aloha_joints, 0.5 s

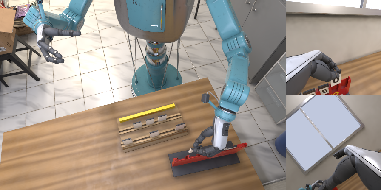R joints 49 20 -10 100 82 -57 52, 552 -85 485, -8 100 -6, 99 9 13, 96, tips 15 -12 123, 21 106 124, 4 106 125. L joints 46 42 -15 76 47 -58 49, 657 397 246, 37 -51 -78, -82 -57 -2, 1, tips 15 -40 125, 24 -56 125, 6 -55 126. Torso joints 361. Base. Camera 849 326 940, -41 -23 -88, -37 93 -8
[0.811, 0.726, -0.269, 1.324, 0.820, -1.020, 0.864, 0.01, 0.015, -0.040, 0.125, 0.024, -0.056, 0.125, 0.006, -0.055, 0.126, 0.856, 0.357, -0.178, 1.740, 1.429, -0.990, 0.907, 1.00, 0.015, -0.012, 0.123, 0.021, 0.106, 0.124, 0.004, 0.106, 0.125, 0.361, 0.000, 0.000, 0.000]

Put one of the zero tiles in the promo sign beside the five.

[0.820, 0.720, -0.270, 1.290, 0.823, -1.001, 0.842, 0.00, 0.016, -0.054, 0.120, 0.022, -0.050, 0.123, 0.006, -0.049, 0.123, 0.856, 0.357, -0.177, 1.740, 1.431, -0.991, 0.906, 1.00, 0.015, -0.012, 0.123, 0.021, 0.106, 0.124, 0.004, 0.106, 0.125, 0.361, 0.000, 0.000, 0.000]
